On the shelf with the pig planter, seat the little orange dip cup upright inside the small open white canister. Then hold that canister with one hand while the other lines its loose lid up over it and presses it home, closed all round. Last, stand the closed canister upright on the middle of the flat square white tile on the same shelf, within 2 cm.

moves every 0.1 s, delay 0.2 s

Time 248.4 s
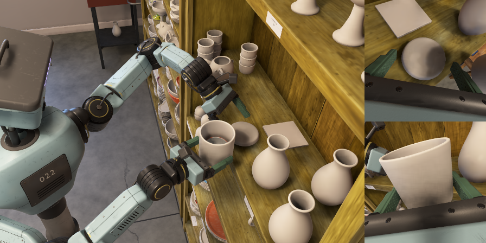C544 R527683412581507559559500419096e423708345 L549691439562567458444500417110e478677522

L505503497
hold
hold
L499499500500500500460
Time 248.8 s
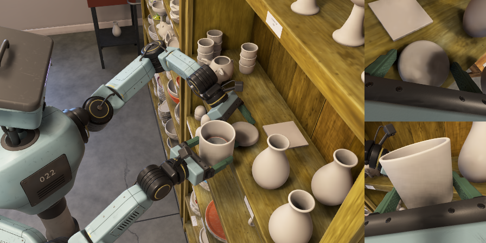C544 R527683412581507559559500419096e423708345 L552695436562567458444500417110e481679520

L500499500500500500460
L500500500500500500460
L500500500500500500490
L499499500500500500490
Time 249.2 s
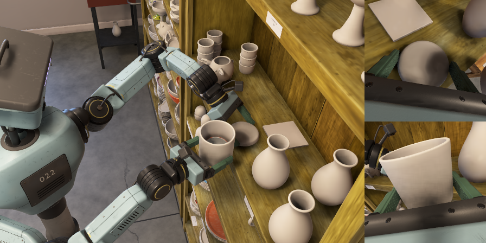C544 R527683412581507559559500419096e423708345 L552695436562567458444500417101e481679520

L499491500500500500490
L500483500
L500481500
L500484500
L500491500
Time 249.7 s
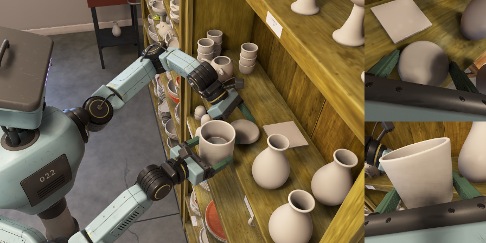C544 R527683412581507559559500419096e423708345 L553692436562567458444500417100e482679519

hold
hold
L492490503500501500500
L484480506500502500500
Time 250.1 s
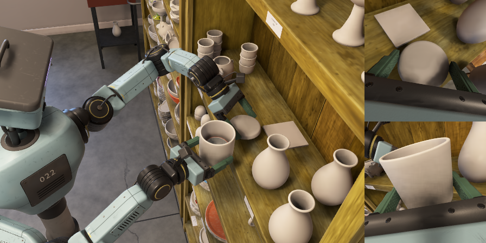C544 R527683412581507559559500419096e423708345 L553688436561567458444500417100e484681518

L477470509500503500500
L472465511500504500500
L470462511500504500500e500501500
L471463508500504500500e510508494
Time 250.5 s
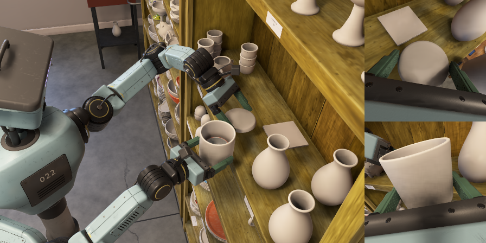C544 R527683412581507559559500419096e423708345 L547680439560567457442500419100e482679520

L477470502500504500500e528518480
L483479497500503500500e546530461
L487482493500502500500e546526452
L488485489500502500500e536512455
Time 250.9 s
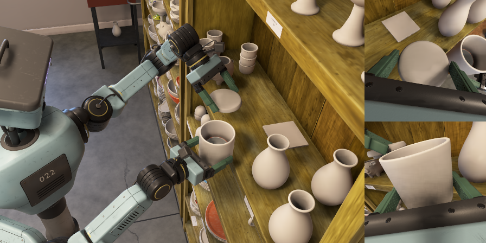C544 R527683412581507559559500419096e423708345 L535665442558567453437500422100e486682516

L490489476501503499500e525499464
L493495465501504500500e517494473
L496499468500503500500e509493484
L499501478e504495492
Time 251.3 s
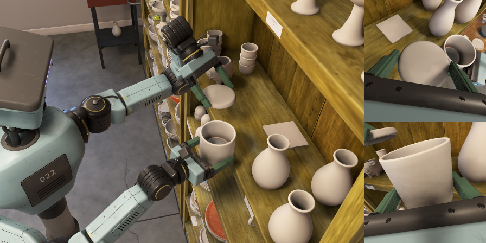C544 R527684412581507559559500419096e423708345 L530659437556567451434500425100e501688498

L500500490
hold
L499499501500501500500
L499500500
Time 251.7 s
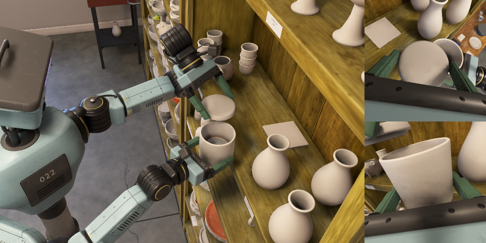C544 R527684412581507559559500419096e423708345 L529659427554567450432500427100e504686493

hold
L500500497
L499499487e503495493
L498499476e505492489
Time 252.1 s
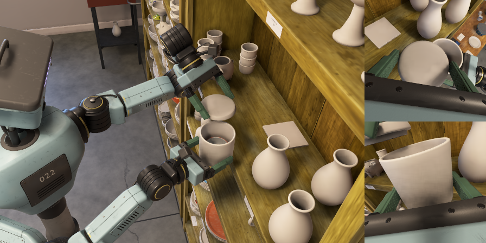C544 R527683412581507559559500419096e423708345 L529659427554567449431500427100e504686493

L497500469e506490485
L497501468e506491485
L498503472e504491487
L498505479
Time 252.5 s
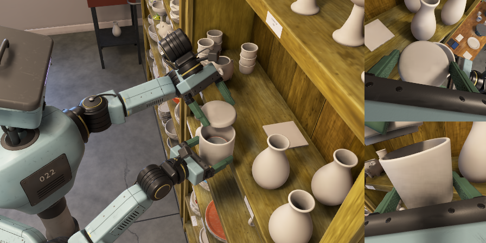C544 R527683412581507559559500419096e423708345 L528659418554567449432500427100e506683488

L498506490
L499507497
L500507501
L500508501
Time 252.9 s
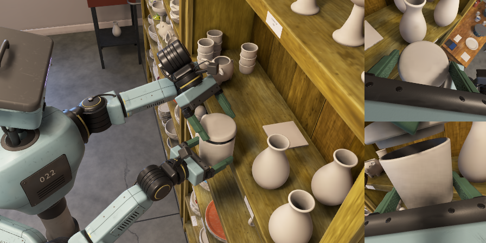C544 R527683412581507559559500419096e423708345 L527661409554567449431500427100e507681484

R500499500501500499500 L499508500
L499509500501500501500
R499498500501500498500 L499510500
L500512500502500502500
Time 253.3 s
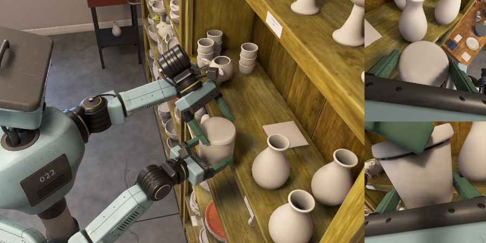C544 R527684412581507559559500419096e423708345 L527664409554567449431500427100e507683486

L500513500
R500494500502500498500 L500514499502500502500
L499516499
R499492501502500497500 L499517500503500503500
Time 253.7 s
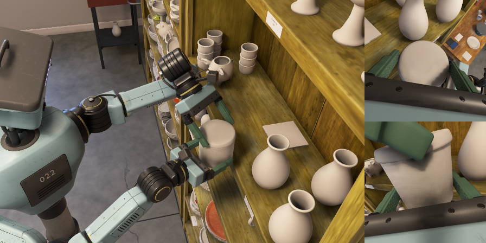C544 R527685412581507559559500419096e423709345 L527667409554567450432500427100e506684488

R499491501502500497500 L500515500
hold
hold
L501509500
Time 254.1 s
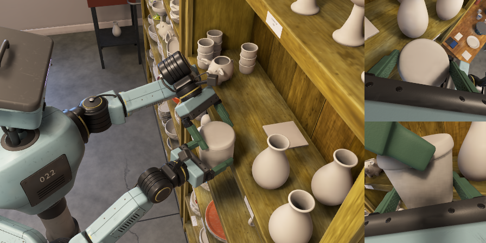C544 R528685412581505559559500419096e423710345 L527670409553568449432499427100e506685489

R498492500501500499500 L501504500501500502500
R498492500499500501500 L501498500499500502500
Re501490496 L501495500
R498497500500500500500 L501495499500500500500
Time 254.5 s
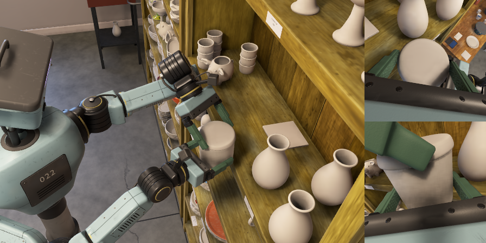C544 R528685412581506558558500419095e423709345 L527669409552568449432498427100e506685489

L501497499
hold
R499502501499499500500
hold
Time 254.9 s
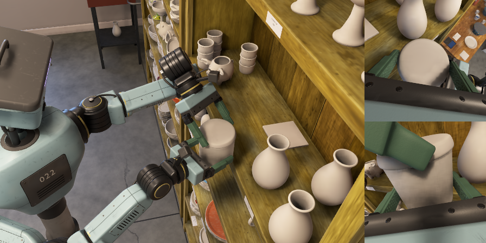C544 R527683412581507558558501419095e423706344 L527667409552568448431497427100e506684488

hold
R499503500501500499500 L501510500501500501500
R499503500501500498500 L501519500502500502500
R499499500501500497500 L501518500
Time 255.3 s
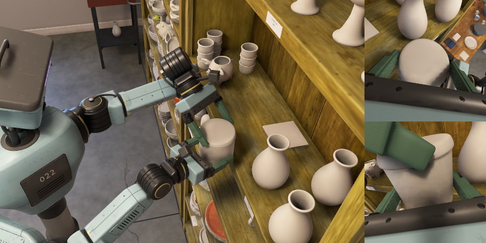C544 R527683412581507558558500419095e423706344 L527667409552568448432496427100e506684488

L500514500503500502500
hold
L500510499
R499491500 L501503499502500501500
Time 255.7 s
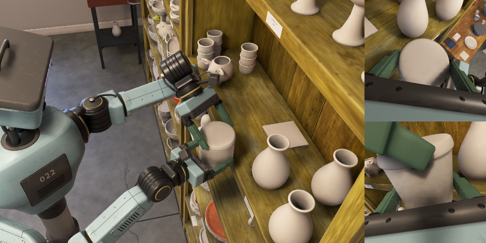C544 R527686412581507558558500419095e423708344 L527670409552568448432496427100e505685490

R499492500501499500500 L502497500501500501510
L501498500
R499501499500500500500 L501500499
hold
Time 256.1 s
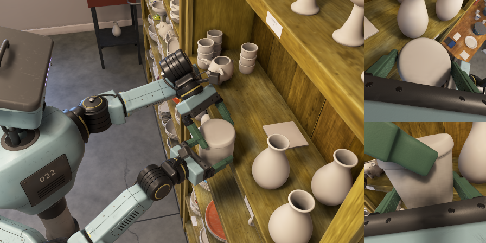C544 R527682412580506559559500419095e423707344 L527669409551568448432496427110e506685489

hold
L499499500500500499500
hold
R500500500
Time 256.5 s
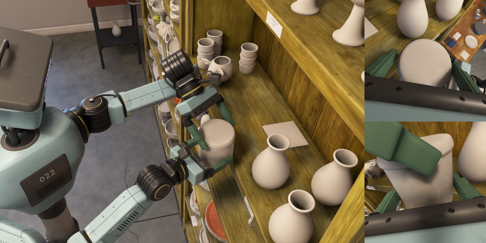C544 R527683412581506559559500419095e423707344 L528669409551569449432496427110e506685488

hold
L500501500
L500505500500502499500
L500509500500504497500
L500511500500506496500
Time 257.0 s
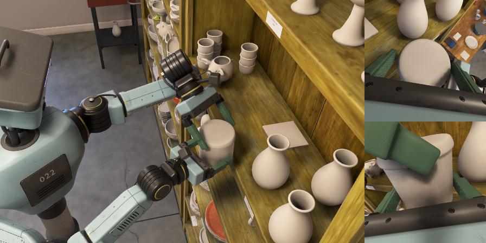C544 R527684412581506559559500419095e423707344 L527669409552568448432497427110e506685489

L500511499499506496496
L500511499499506496500
L500511499499506496500
L499510499500505497500
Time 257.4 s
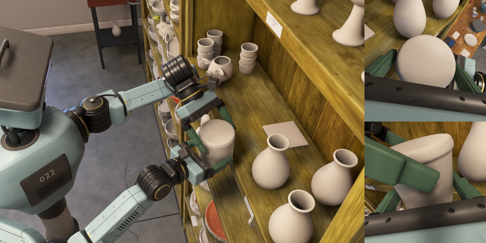C544 R527684412581506559559500419095e423707344 L528673408551565444426500432106e504687494

L499507500500504497500
L499504500
hold
hold
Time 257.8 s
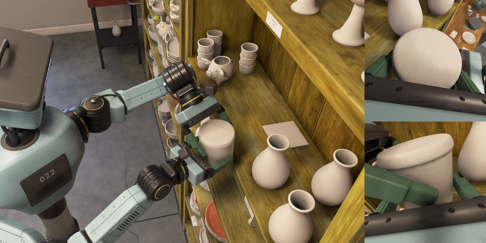C544 R527684412581506559559500419095e423707344 L528677408550562440422504438106e500688500

L500500500500500500460
L500500500500500500460
L500500500500500500460
L499500500500500500460
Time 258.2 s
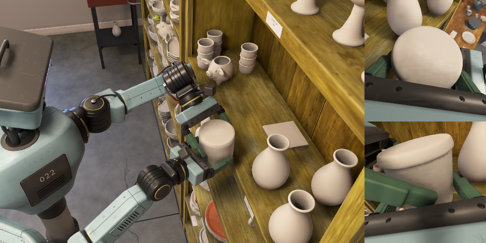C544 R527684412581506559559500419095e423707344 L527678408550562440421504439105e500688501

L499500500500500500490
L499500500500500500490
L500500500500500500490
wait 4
R499499500500500500515
hold
L499499500
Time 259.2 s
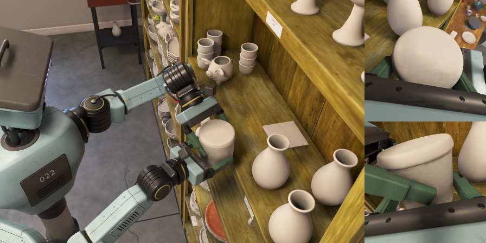C544 R527684412581506559559500419095e423707344 L528678408550562440421504439095e500688501

hold
hold
hold
R491500493
R482499486 L502498501
